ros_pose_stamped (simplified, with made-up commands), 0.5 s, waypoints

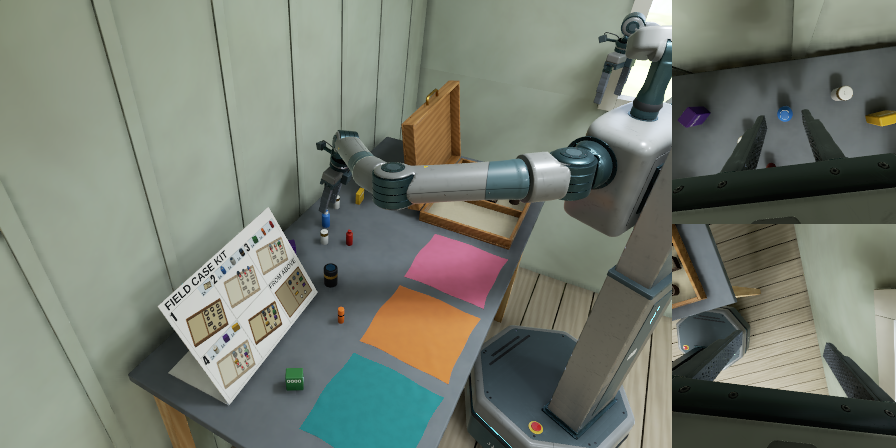R 404 -564 312, 0 0 -100, 0 -100 0, 128. L 693 528 96, 23 11 -97, 42 -91 0, 56. Base. Camera -423 1299 1045, 64 -47 -61, -59 -81 0
right_pose: {position: {x: 0.4039, y: -0.5645, z: 0.3116}, orientation: {x: -1.000, y: 0.000, z: 0.001, w: 0.001}}
right_gripper: {position: 0.1280}
left_pose: {position: {x: 0.6929, y: 0.5275, z: 0.0959}, orientation: {x: -0.968, y: -0.215, z: -0.127, w: 0.030}}
left_gripper: {position: 0.0560}
base: {forward: 0.0000, left: 0.0000, turn_left: 0.000}

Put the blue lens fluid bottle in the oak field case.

right_pose: {position: {x: 0.4037, y: -0.5644, z: 0.3117}, orientation: {x: -1.000, y: 0.000, z: 0.000, w: 0.000}}
left_pose: {position: {x: 0.6963, y: 0.5280, z: 0.0629}, orientation: {x: -0.967, y: -0.219, z: -0.129, w: 0.029}}
left_gripper: {position: 0.0530}
base: {forward: -0.0001, left: 0.0000, turn_left: 0.000}
